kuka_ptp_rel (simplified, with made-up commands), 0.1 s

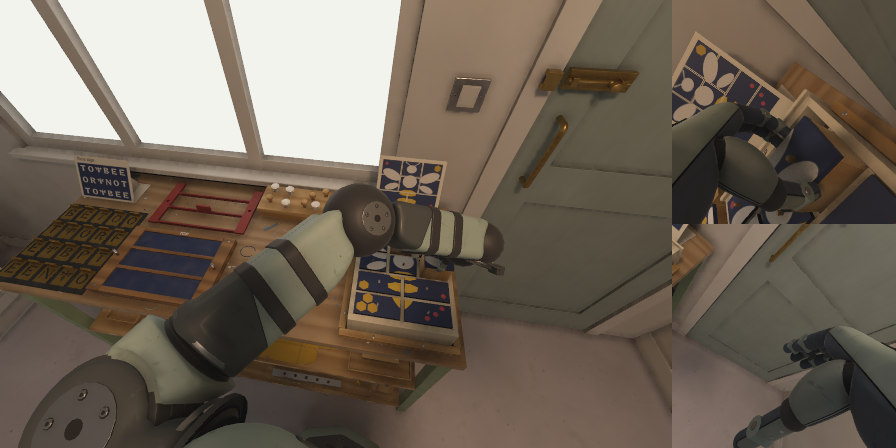R joints 153 -12 -60 124 -57 -9 -17, 430 -358 358, 0 0 -100, 100 0 0, 81, tips 13 -10 103, 18 89 104, 3 90 105, -11 90 102. L joints 101 -16 49 59 59 7 3, 604 -24 131, 1 3 -100, -97 -25 -1, 49, tips 13 -9 104, 20 -71 105, 5 -71 105, -8 -36 47. Torso joints 797. Base. Head 26 49. Camera 125 32 727, 59 29 -75, 44 -90 0

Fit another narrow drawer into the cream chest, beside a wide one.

L: PTP_REL {A1 -0.30, A2 -0.08, A3 -0.20, A4 -0.29, A5 -0.20, A6 0.05, A7 -0.08}
L: GRIP(34.0)
L: SET_thumb({thumb_x -0.9, thumb_y 1.0, thumb_z 1.0})
